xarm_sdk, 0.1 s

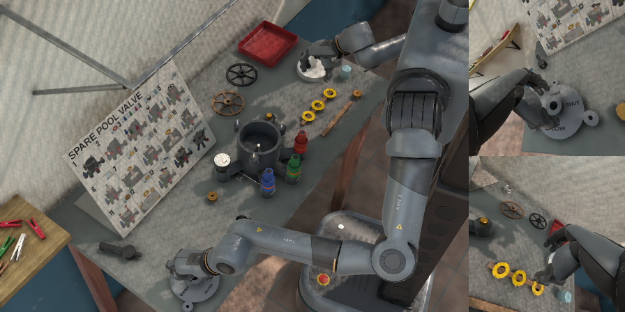R 354 -198 139, -1 1 -100, 94 -34 -1, 59, tips 17 9 123, 27 84 125, 6 84 125, -13 40 67. L 452 512 49, 0 -1 -100, -100 -9 0, 62, tips 17 -8 123, 27 -86 125, 6 -86 125, -13 -40 67. Camera 127 1063 1407, 22 -55 -80, -93 -37 0
right.set_servo_cartesian([353.9, -198.0, 139.0, -179.3, -0.1, 70.0])
right.set_gripper_position(518)
right.move_thumb(16.8, 9.3, 123.3)
right.move_index(27.0, 84.5, 124.9)
right.move_middle(5.6, 84.2, 124.7)
right.move_ring(-13.1, 40.0, 66.6)
left.set_servo_cartesian([451.8, 512.4, 49.1, -179.8, -0.8, -85.0])
left.set_gripper_position(545)
left.move_thumb(17.0, -7.8, 123.5)
left.move_index(27.1, -85.8, 124.9)
left.move_middle(5.6, -86.0, 124.6)
left.move_ring(-13.1, -40.4, 66.7)

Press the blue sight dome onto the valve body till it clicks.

right.set_servo_cartesian([333.8, -245.7, 125.9, -179.7, 0.2, 58.0])
right.set_gripper_position(515)
right.move_thumb(16.7, 8.8, 123.2)
right.move_index(26.9, 85.1, 124.9)
right.move_middle(5.6, 83.6, 124.8)
right.move_ring(-13.1, 40.0, 66.8)
left.set_servo_cartesian([451.8, 512.6, 48.9, -179.8, -0.7, -85.1])
left.set_gripper_position(547)
left.move_thumb(17.1, -7.5, 124.1)
left.move_index(27.0, -86.0, 124.9)
left.move_middle(5.6, -85.6, 124.6)
left.move_ring(-13.1, -40.4, 66.8)
